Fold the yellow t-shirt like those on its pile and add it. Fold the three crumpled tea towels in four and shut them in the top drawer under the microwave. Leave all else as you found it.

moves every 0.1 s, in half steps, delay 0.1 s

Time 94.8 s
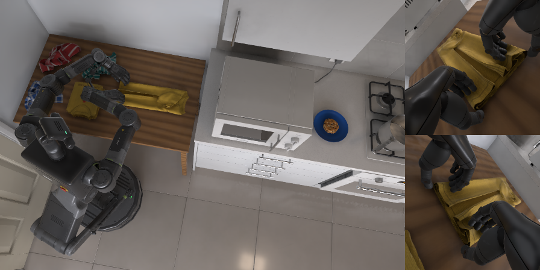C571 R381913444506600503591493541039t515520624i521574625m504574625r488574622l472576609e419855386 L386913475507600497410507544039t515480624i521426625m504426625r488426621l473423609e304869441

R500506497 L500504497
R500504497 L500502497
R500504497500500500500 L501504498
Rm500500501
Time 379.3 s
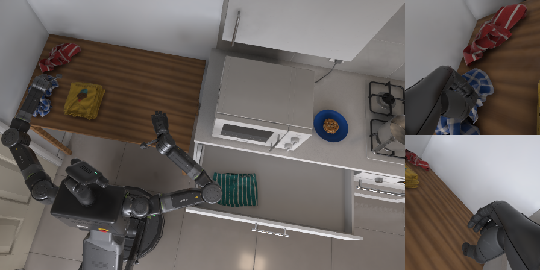C571 R452858387488591540474458587029t515524624i521569625m504569625r488569622l473571609e522845296 L288898455499600501555501416000t515449619i517443625m503447624r488451622l473448609e281856357

Rt500490500i500511500m500511500r500511500l500511500 L492464494508502503500
Rt500487500i500513500m500513500r500512500l500513500 L489452495509504504500
Rr500509500 L490452493508504503500
L492448494508504506500
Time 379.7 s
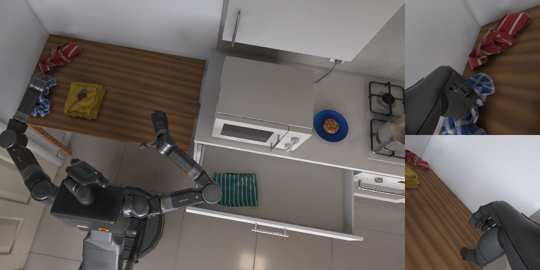C571 R452858387488591540474458587051t515514624i521580625m504580626r488580622l473583609e522845296 L286891455497600506553507416000t515449619i517443625m503447624r488451622l473448609e279855355

L489444495508504506500
L490442493509504504500e487478491
L490440493511504505500e485478487
L491438491511504505500
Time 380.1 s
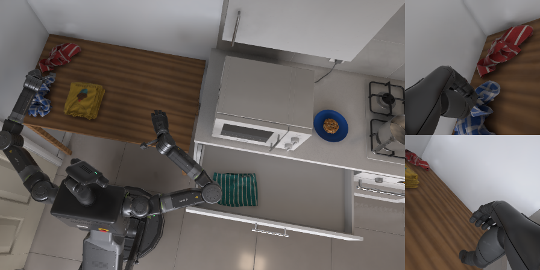C571 R452858387488591540474458587057t515511624i521583625m504583625r487583622l473585609e522845296 L284880454493599512550514415000t515449619i517443625m503447624r488451622l473448609e276851353

L490434490511504505500
L490432490512504507500
L491430491512504507500
L494428491512506507500
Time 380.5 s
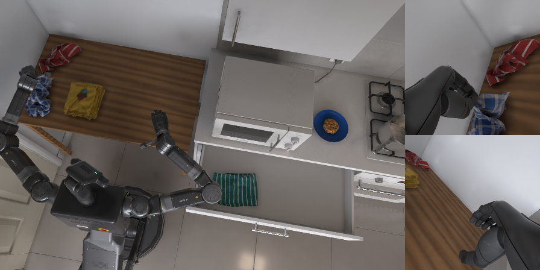C571 R452858387488591540474458587057t515511624i521583625m504583625r487583622l473585609e522846296 L282867453489597521547523415000t515449619i517443625m503447624r488451622l473448609e273848350

L495426489511506508500
L495424486514506508500
L498422486516506509500e489476485
L499420487517506507500
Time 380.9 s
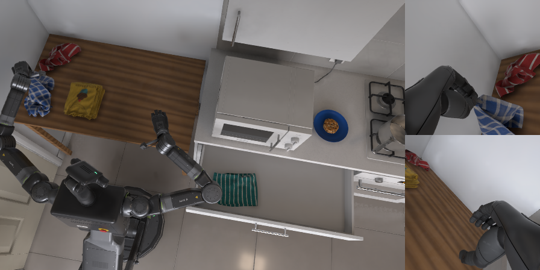C571 R452858387488591540474458587057t515511624i521583625m504583625r487583622l473585609e522846296 L281852451485594530542534416000t515449619i517443625m503447624r488451622l473448609e271845348

L501418486517506507500
L501418486520506507500
L502416484521506508500
L500414483521508508500
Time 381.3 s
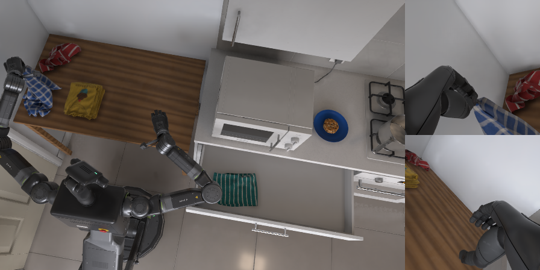C571 R452858387488591540474458587057t515511624i521583625m504583625r487583622l473585609e522845296 L281835449482588543536547419000t515449619i517443625m503447624r488451622l473448609e269841345

L500412483521508508500
L500412483521506508500
L503410482521506508500e498480493
L501410481521508508500e497478490
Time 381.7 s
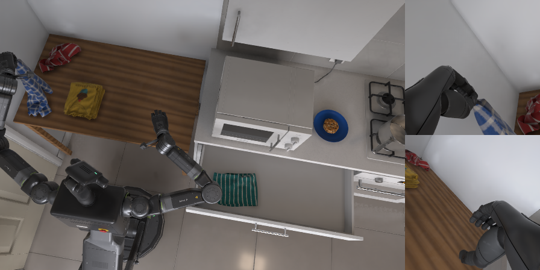C571 R452858387488591540474458587057t515511624i521583625m504583625r487583622l473585609e522845296 L281817447479580557529560426000t515449619i517443625m503447624r488451622l473448609e268838343

L503410480521508508500
L503408480521508508500
L504410481521508508500
L504402481521508508500
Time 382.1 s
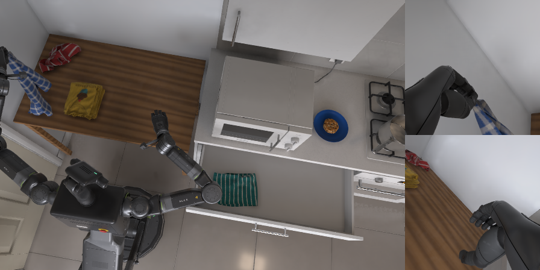C571 R452858387488591540474458587057t515511624i521583625m504583625r487583622l473585609e522845296 L281798444478569569521572434000t515449619i517443625m503447624r488451622l473448609e268834341

L507396478521506505500e512470504
L510388475519506504500e518460506
L514386473519508504500e519460504
L517386473519508504500
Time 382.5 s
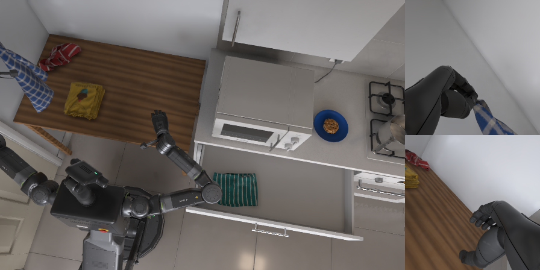C571 R452858387488591540474458587057t515511624i521583625m504583625r487583622l473585609e522845296 L283777440480558579515581444000t515449619i517443625m503447624r488451622l473448609e270829342

L519394474519508504500
L524406478519508504500
L527418480521508505500
L529438481519506504500
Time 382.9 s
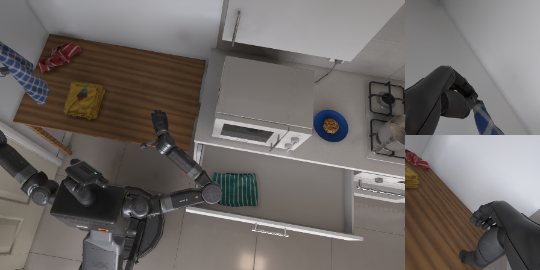C571 R452858387488591540474458587057t515511624i521583625m504583625r487583622l473585609e522845296 L287755436483546587510589455000t515449619i517443625m503447624r488451622l473448609e276820344

L531458485516506505500
L542474486510508503500e506492502
L554484487506510502500e506492502
L569486486504510501500e512492507
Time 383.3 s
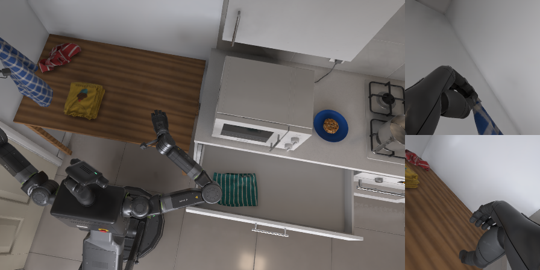C571 R452858387488591540474458587057t515511624i521583625m504583625r487583622l473585609e522845296 L295747433487537592505593463000t515449619i517443625m503447624r488451622l473448609e278818345

L582490486503510500500e517490510
L591492484501508498500
L597490482502508501500
L601490480502508501500
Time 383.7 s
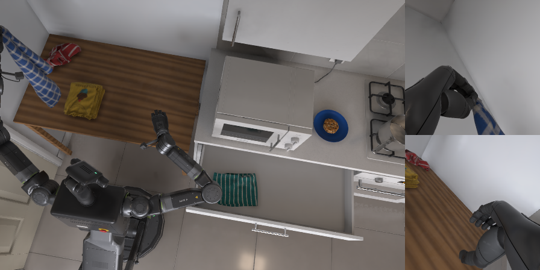C571 R452858387488591540474458587057t515511624i521583625m504583625r487583622l473585609e522845296 L312745431493536593503593464000t515449619i517443625m503447624r488451622l473448609e281816347

L603494481502508501500
L599496480501508498500e535482516
L595496482501508498500e535482513
L587496482502508501500
